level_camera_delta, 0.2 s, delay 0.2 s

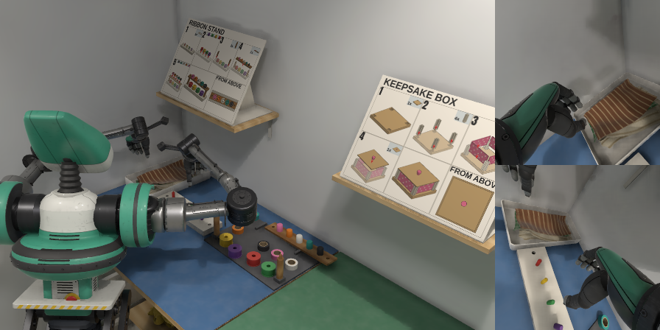R -199 1009 1789, -1 100 3, 12 -3 99, 70, tips 15 4 125, 21 89 126, 4 89 126, -12 90 122, -28 92 108. L -399 984 1943, 11 97 22, 49 14 -86, 22, tips 15 -28 124, 21 -66 126, 4 -66 125, -13 -66 122, -27 -68 109. Base. Camera 1165, 0 47 88, 100 -1 0

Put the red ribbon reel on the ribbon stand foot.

R501499495497501500499t500500500i500500500m500500500r500499500 L500500500500500500501t500500500i500500499m500499500r500500500l500500500 B500500500
